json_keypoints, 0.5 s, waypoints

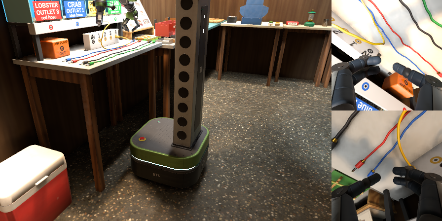R 436 -258 884, 22 -1 -97, 56 82 12, 23, tips 0 -21 129, 12 20 130, -12 20 130. L 425 108 960, 28 -8 -96, -55 80 -23, 23, tips 0 20 130, 12 -19 130, -12 -20 130. Base. Camera -531 1355 1108, 35 -84 -42, -92 -39 1
{"right": {"points": [409.3, -256.9, 1001.2, 424.1, -276.0, 881.7, 448.2, -240.3, 886.8], "thumb": [0.0, -20.7, 129.4], "index": [11.5, 19.6, 130.4], "middle": [-11.5, 19.8, 130.3]}, "left": {"points": [391.3, 118.2, 1074.6, 413.6, 125.4, 955.0, 437.0, 91.0, 964.9], "thumb": [0.0, 20.4, 129.6], "index": [11.5, -19.3, 130.4], "middle": [-11.5, -19.8, 130.4]}, "base": [0.0, 0.0, 0.000]}

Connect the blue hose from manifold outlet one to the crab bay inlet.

{"right": {"points": [415.4, -299.4, 980.5, 415.9, -325.3, 861.4, 455.6, -309.1, 865.8], "thumb": [0.0, -20.6, 129.3], "index": [11.5, 19.9, 130.5], "middle": [-11.5, 19.5, 130.2]}, "left": {"points": [384.2, 272.8, 1031.1, 387.8, 295.9, 911.4, 427.5, 280.2, 917.3], "thumb": [0.0, 21.1, 129.6], "index": [11.5, -19.4, 130.0], "middle": [-11.5, -20.3, 130.4]}, "base": [0.1, 0.0, 0.000]}
